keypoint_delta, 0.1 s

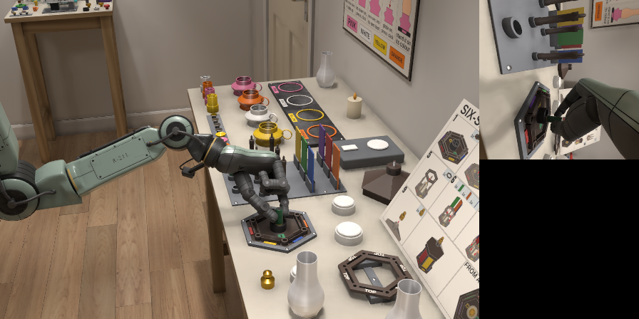R 58 656 992, 44 64 -64, 87 -11 49, 2, tips 20 41 148, 22 69 150, 9 54 76, -13 51 68. Base. Camera 1556, -2 47 88, 100 3 0

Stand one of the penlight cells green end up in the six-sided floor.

R500503500496501498504500502t500499500i500501500m500500500r500500500
